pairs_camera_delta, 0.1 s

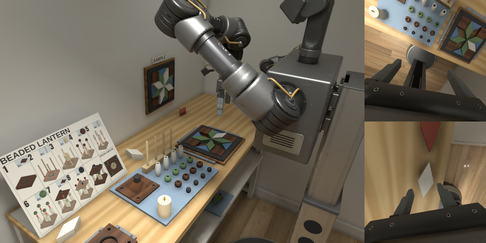R 470 -60 1638, -3 88 47, 96 15 -23, 56. L 161 -60 1028, -3 88 47, 38 -42 82, 110. Base. Camera 779, 3 -88 -47

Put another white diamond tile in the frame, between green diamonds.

R: position x=+4 y=-3 z=+4 rotation rx=+0.2 ry=-0.2 rz=-0.3 | L: position x=-1 y=+0 z=+0 | base forward=+0 left=+0 turn_left=+0.0
